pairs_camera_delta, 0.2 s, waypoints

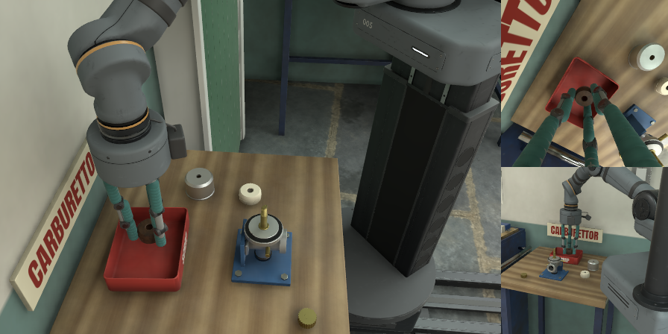R -157 95 733, 1 73 68, 26 -66 71, 37. Base. Camera 619, 0 -73 -68

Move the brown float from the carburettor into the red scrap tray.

position x=+0 y=+15 z=+14 rotation rx=-0.1 ry=+0.0 rz=+0.1 grip=-3 | base forward=+0 left=+0 turn_left=+0.0
